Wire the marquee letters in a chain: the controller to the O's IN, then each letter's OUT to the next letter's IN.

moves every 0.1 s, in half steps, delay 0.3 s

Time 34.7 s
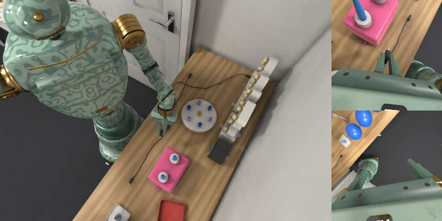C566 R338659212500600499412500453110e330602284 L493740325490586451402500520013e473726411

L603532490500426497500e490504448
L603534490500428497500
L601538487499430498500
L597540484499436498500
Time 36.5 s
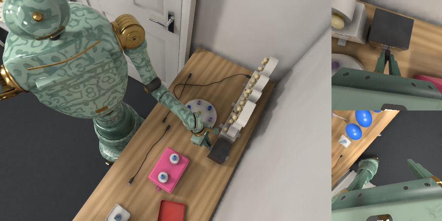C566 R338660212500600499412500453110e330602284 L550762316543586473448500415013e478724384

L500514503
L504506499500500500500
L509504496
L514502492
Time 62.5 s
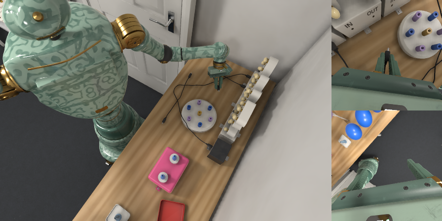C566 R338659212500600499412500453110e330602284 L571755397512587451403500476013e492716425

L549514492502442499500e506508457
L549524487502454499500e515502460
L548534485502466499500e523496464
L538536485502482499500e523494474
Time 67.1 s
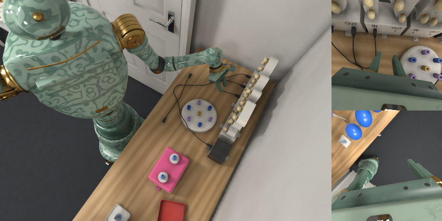C566 R338659212500600499412500453110e330602284 L571747392538586465431501428032e483723414

L369498468500550503500e421494534
L372500462500552503500e428490530
L372502456500554503500e430486526
L375504452498554501500e436486517
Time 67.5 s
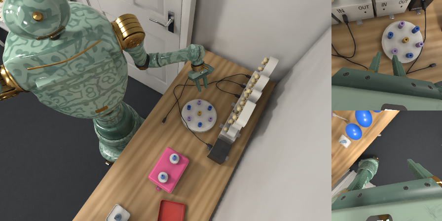C566 R338659212500600499412500453110e330602284 L543745388525586456412501452032e464724421

L376508447498556501500e443488509
L387518438500558503500e464486516
L402528428500560503500e489492513
L423534427498554501500
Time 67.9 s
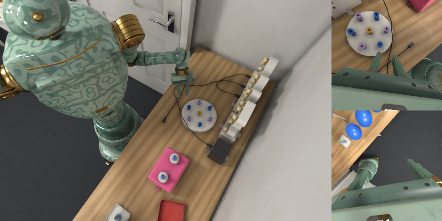C566 R338660212500600499412500453110e330602284 L516746378506587450401501489032e448722425

L444536432498546501500
L461534439500538500500
L475528451500528500500e518514470
L486518471500518500500e511510477
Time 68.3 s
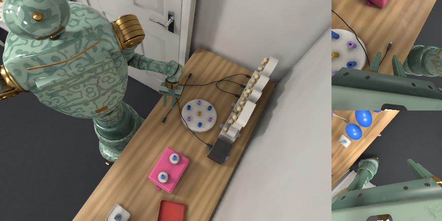C566 R338659212500600499412500453110e330602284 L497751363486587452404500529032e443721425

L493508487
hold
hold
hold
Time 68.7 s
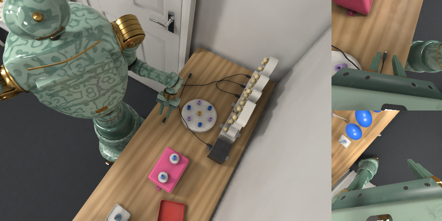C566 R338660212500600499412500453110e330602284 L492756354477587456412500547032e446724419

hold
L500520503498502501500e504498509
L501540504e507496517
L502552503500502500500
L502556503500502500500
L500554503500502500500
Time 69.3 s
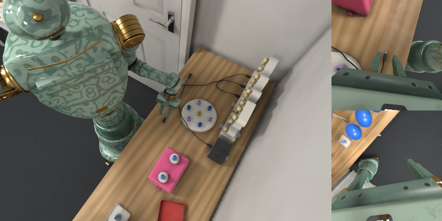C566 R338660212500600499412500453110e330602284 L492758354477586456412500547032e446723420

L500546503e501498502
L501536502e508498511
L502526503e508498511
L500514503e505498506
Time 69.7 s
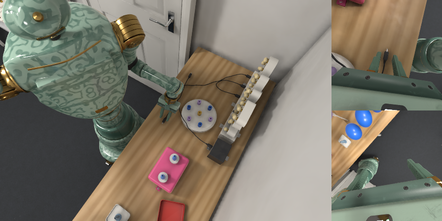C566 R338660212500600499412500453110e330602284 L492769355475586456413500549032e446723420

L498510501
hold
hold
hold
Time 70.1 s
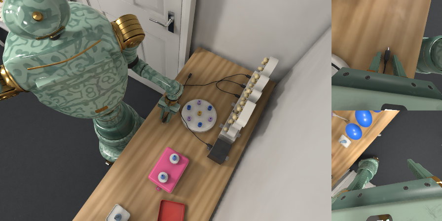C566 R338659212500600499412500453110e330602284 L493773355476586455413501549032e447723422

L498508501
L498506501501500502468
hold
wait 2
L497500502
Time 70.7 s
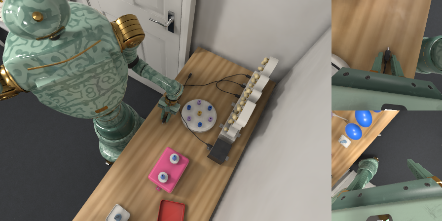C566 R338660212500600499412500453110e330602284 L493773355476586455413500549013e447723422

L500478503
L505452506498502501500
L498430518492502503500e516488536
L486422535486504508500e504478554
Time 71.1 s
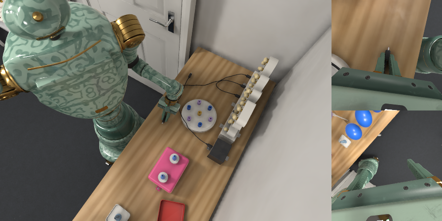C566 R338660212500600499412500453110e330602284 L493773355475586456413500549013e447723422

L462432560474508516500e478462572
L439448580466512522500e452446581
L426464592463512527500e438436574
L421474596461512528500e439432566
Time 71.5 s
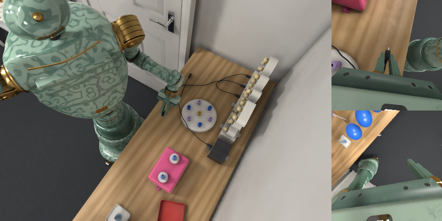C566 R338659212500600499412500453110e330602284 L491757361471582450414501551013e449720430

L423476599461510528500e450430561
L439478600464504526500e464434553
L501490583481480514500e475456530
L567504563500454503500e481484504
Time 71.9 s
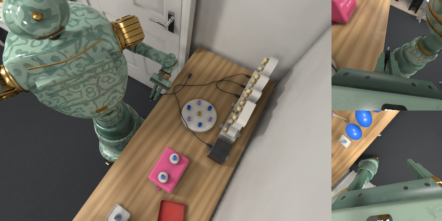C566 R338660212500600499412500453110e330602284 L474750380453559434419500558013e437707445

L611516531517442493500e489514481
L632522506529436489500e498534467
L640524496536436492500e509542461
L639524499536436496500e524544461
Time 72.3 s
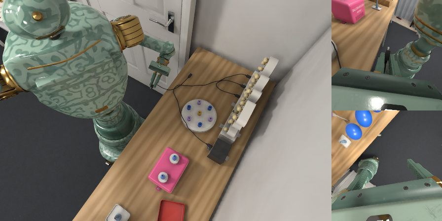C566 R338659212500600499412500453110e330602284 L479748396465549420408499540013e431698452

L639522501537434500500e539544465
L639522501537434503500e554546469
L638520497533436506500e574546469
L633514490530440508500e590544465
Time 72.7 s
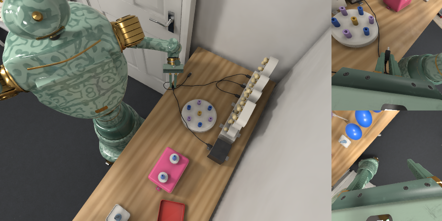C566 R338659212500600499412500453110e330602284 L508753396503569428400498494013e434706445

L631508480523442508500e601540455
L627502468515446507500e604534445
L621496455508454501500e602528437
L616494446504458499500e596522428
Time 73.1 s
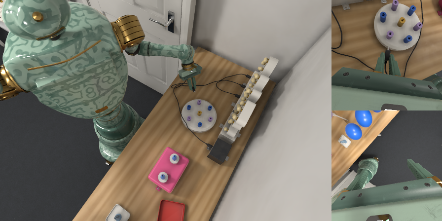C566 R338659212500600499412500453110e330602284 L537756395526584452413499451013e450716439

L611498445502462499500e588514424
L604504445500468497500e581504424
L588514451499476496500
L572524460499484498500
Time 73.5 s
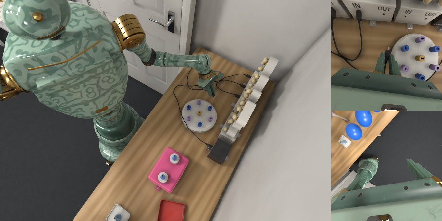C566 R338660212500600499412500453110e330602284 L563755386537587467434500425013e472722426

L551530471499492498500
L532528479
L515518490
L505508497
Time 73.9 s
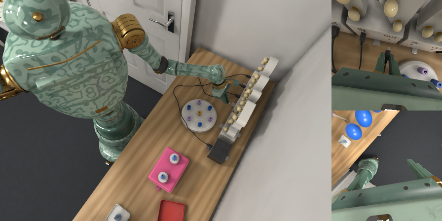C566 R338660212500600499412500453110e330602284 L581759376542587473446499416013e487722413

hold
hold
hold
hold
hold
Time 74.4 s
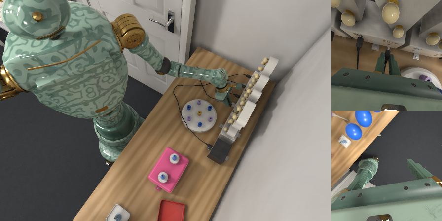C566 R338659212500600499412500453110e330602284 L584762374543586473447500415013e491721410

L502508499
L505516497
L505516497
L503510498
L508504497
L511502495
L514502492
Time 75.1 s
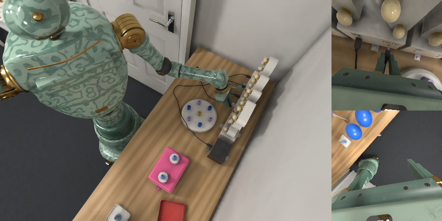C566 R338659212500600499412500453110e330602284 L585764374543586473447500415013e491720409

L516502488
L524502485
L526502484
hold
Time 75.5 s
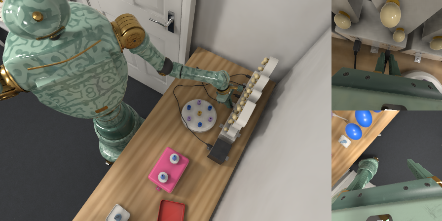C566 R338659212500600499412500453110e330602284 L586765373542586473447500415013e493720408

hold
L509502496
L502502499
L500502500
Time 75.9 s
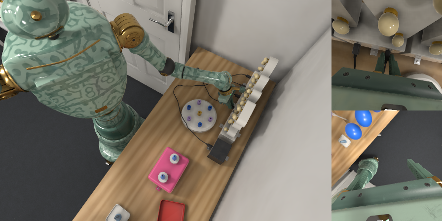C566 R337660212500600499412500453110e330602284 L588764372541587474447500415013e496719407

hold
hold
L502502499499500498519
hold
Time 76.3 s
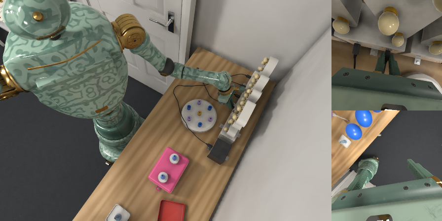C566 R338659212500600499412500453110e330602284 L588764372542587473447500415013e495719407

L502502499
hold
L495488503
L485468510500498500500
